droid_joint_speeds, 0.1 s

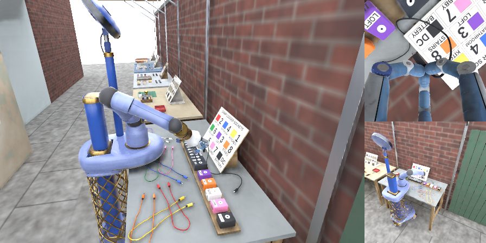R joints -62 -50 -103 121 -7 29 -76, 421 -262 1038, 68 27 -68, 59 34 73, 1, tips 0 -9 131, 10 3 133, -6 2 133. Torso joints 576. Base. Camera 112 -1262 1618, 17 91 -38, 98 -19 -2

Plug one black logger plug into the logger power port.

[-0.18, -0.13, -0.33, 0.55, -0.19, -0.73, -0.02, 0.98, 0.000, 0.000, 0.000, 0.000, 0.000, 0.000, 0.000, 0.000, 0.000, 0.000, 0.000, 0.000, 0.00]
